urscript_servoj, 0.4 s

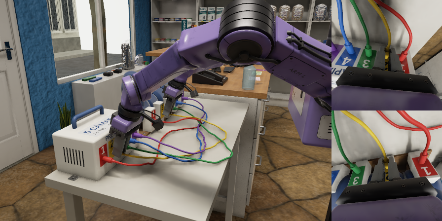R joints 92 36 83 92 48 91 -143, 591 -142 65, 32 -3 -95, 9 100 0, 14. L joints 125 30 33 86 -50 -51 46, 622 243 64, 32 -3 -95, 9 100 0, 14. Torso joints 669. Base. Camera 275 876 428, 29 -90 -32, -95 -30 0
servoj([1.6064, 0.6301, 1.4503, 1.6030, 0.8433, 1.5826, -2.4992]) # right
rq_move(217) # right
servoj([2.1741, 0.5250, 0.5717, 1.5081, -0.8779, -0.8912, 0.7974]) # left
rq_move(217) # left
set_torso([0.669])
set_base([0.000, 0.000, 0.0000])

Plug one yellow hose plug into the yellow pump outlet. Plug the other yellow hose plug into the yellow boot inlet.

servoj([1.6019, 0.6290, 1.4504, 1.5955, 0.8290, 1.5559, -2.4906]) # right
rq_move(254) # right
servoj([2.1675, 0.5191, 0.5705, 1.4964, -0.8977, -0.8568, 0.7931]) # left
rq_move(254) # left
set_base([0.000, 0.000, -0.0005])
